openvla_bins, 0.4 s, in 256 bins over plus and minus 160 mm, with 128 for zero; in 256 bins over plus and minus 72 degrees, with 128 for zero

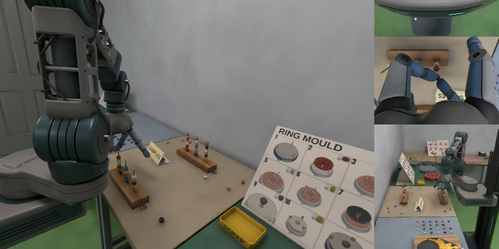R -256 105 674, -7 95 31, 7 -31 95, 6, tips 0 -12 127, 98 0 156, 0 13 128, -109 0 150. Base. Camera 442, 7 -95 -31

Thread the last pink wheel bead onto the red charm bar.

127 137 131 128 128 128 1 128 128 128 128 128 128 128 128 128 128 128 128 128 128 128
